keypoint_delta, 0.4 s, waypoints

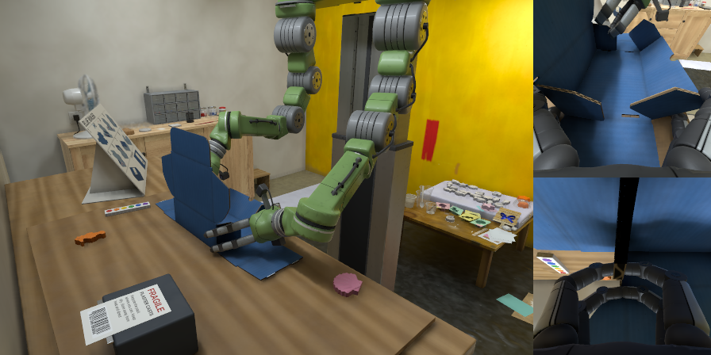R -234 370 862, -51 70 -50, 70 0 -72, 0, tips 19 -8 130, 18 6 130, -18 5 129, -18 -5 129. L -66 401 752, -61 42 68, 74 -1 67, 126, tips 19 102 127, 18 -103 128, -18 -97 133, -18 81 143. Base. Camera 442, -1 34 94, 100 2 0

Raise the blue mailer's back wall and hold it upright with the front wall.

R501506499502502502502502502t500516489i500475479m500478482r500522483 L492499496497503499498500498t499491507i500513509m500512508r500485506 B500500500
